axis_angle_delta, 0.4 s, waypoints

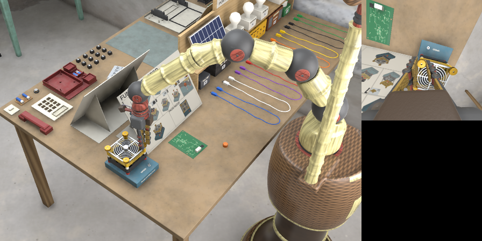R 625 381 939, 0 -1 -100, -30 95 -1, 22. Base. Camera -287 1284 2323, 44 -56 -70, -79 -62 0

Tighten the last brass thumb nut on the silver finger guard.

position: 0.0 0.0 0.0; rotation: 0.01 -0.01 -1.00 49.5; gripper: 1.3
base: 0.0 0.0 0.0
